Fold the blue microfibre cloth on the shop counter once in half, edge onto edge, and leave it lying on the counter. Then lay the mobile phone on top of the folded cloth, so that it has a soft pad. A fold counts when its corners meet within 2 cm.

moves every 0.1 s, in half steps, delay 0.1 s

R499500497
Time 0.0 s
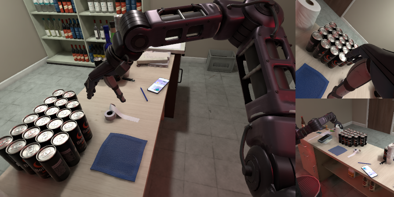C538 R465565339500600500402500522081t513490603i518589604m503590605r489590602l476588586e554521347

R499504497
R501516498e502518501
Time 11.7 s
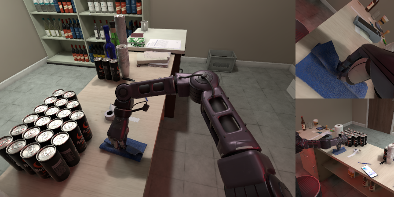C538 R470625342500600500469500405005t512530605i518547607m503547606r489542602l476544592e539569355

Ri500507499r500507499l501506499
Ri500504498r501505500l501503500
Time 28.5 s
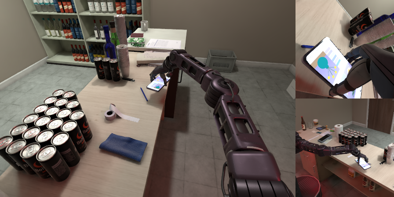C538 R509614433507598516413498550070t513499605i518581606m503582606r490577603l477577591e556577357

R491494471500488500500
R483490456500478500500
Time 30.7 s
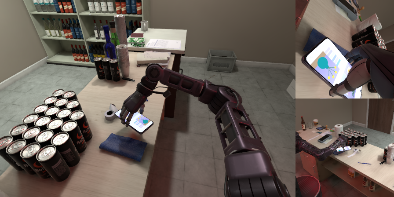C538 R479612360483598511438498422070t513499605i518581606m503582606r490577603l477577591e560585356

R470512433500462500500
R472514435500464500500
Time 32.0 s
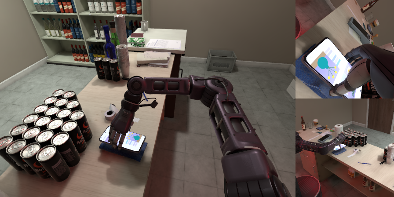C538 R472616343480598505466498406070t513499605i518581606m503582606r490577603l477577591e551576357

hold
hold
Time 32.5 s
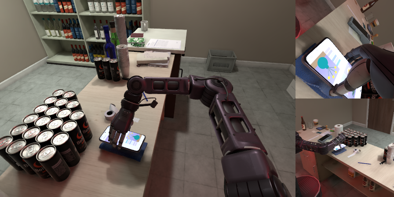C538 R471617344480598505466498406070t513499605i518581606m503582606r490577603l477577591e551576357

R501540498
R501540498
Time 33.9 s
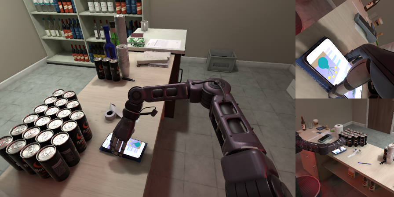C538 R472627343480598505467498406081t513493604i517585605m503588606r489587603l477586587e550578357

Rt500499500r500502500
hold
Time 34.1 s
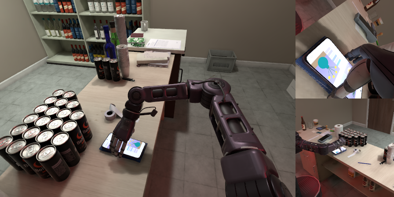C538 R472627343480598505467498406081t512488603i517589604m503590605r489590602l477588586e550578357

hold
R499496497
R499484497
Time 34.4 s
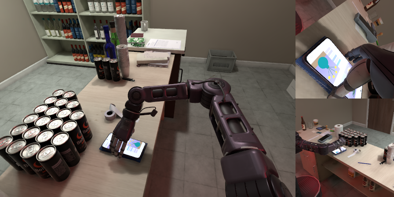C538 R472627343480598505467498406081t513489603i517589604m503590605r489590602l477588586e550577357

R501466498
R502448501
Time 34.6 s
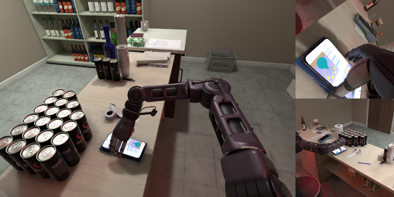C538 R471625343480598505467498406081t513489603i517589604m503590605r489590602l477588586e550577357

R502432505
R508424520
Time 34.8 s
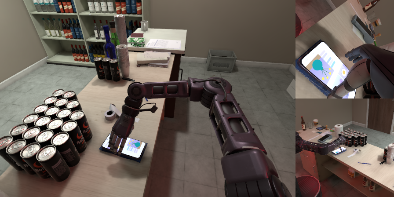C538 R472621344480598505467498406081t513489603i517589604m503590605r489590602l477588586e551577357

R513420534
R515432537
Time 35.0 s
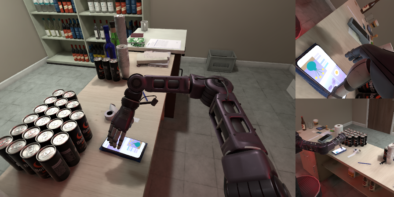C538 R472613345480598505467498406081t513489603i517589604m503590605r489590602l477588586e551575357

R510444531e496452492
R510454527e498432487
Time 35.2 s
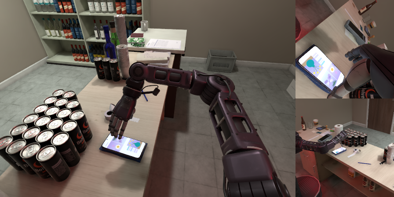C538 R474604351480598504467497406081t513489603i517589604m503590605r489590602l477588586e550570356

R509462522e501438485
R507476515e500460489
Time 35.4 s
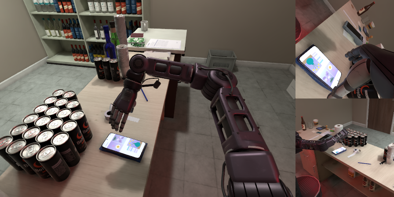C538 R475599353480598504467497406081t513489603i517589604m503590605r489590602l477588586e551563354

R504488508e500480494
hold
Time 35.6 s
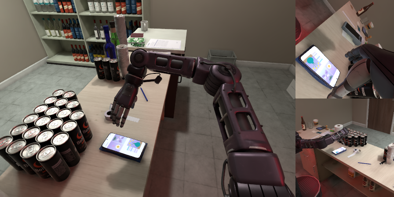C538 R476597355480598505467498406081t513489603i517589604m503590605r489590602l477588586e551561354

hold
hold
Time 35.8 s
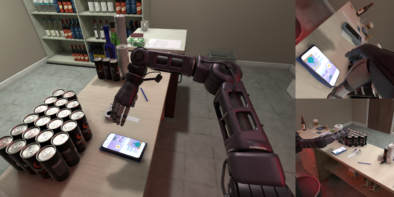C538 R476597355480598505467498406081t513489603i517589604m503590605r489590602l477588586e551560353

hold
hold
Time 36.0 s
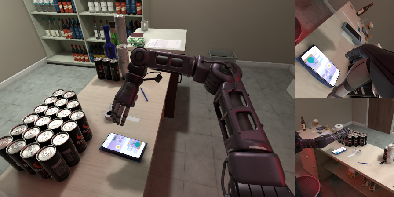C538 R476597355480598505467498406081t513489603i517589604m503590605r489590602l477588586e551560353

R499500497
hold
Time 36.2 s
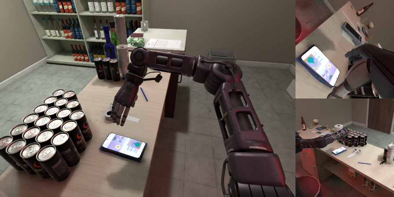C538 R476597355480598505467498406081t513489603i517589604m503590605r489590602l477588586e551560353

hold
hold
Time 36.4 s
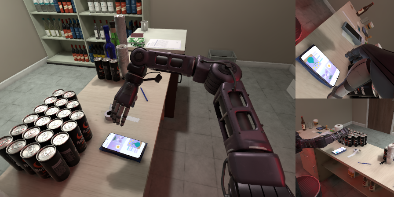C538 R475597355480598505467498406081t513489603i517589604m503590605r489590602l477588586e550560353

done
